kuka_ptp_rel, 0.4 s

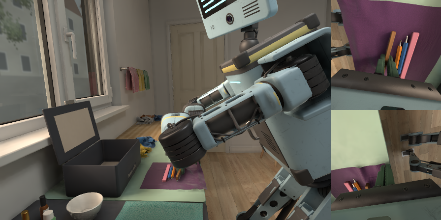R joints 86 33 -91 129 59 -92 5, 313 -100 17, 0 0 -100, -100 -1 0, 2. L joints 90 15 -89 104 64 -91 -10, 387 1 17, -1 0 -100, 99 -16 -1, 9. Torso joints 409. Base. Camera 332 792 389, 13 -98 -14, -99 -13 -5

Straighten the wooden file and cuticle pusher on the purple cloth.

R: GRIP(0.0)
L: PTP_REL {A1 -0.04, A2 2.63, A3 0.21, A4 1.68, A5 0.05, A6 0.23, A7 -0.94}
L: GRIP(5.9)
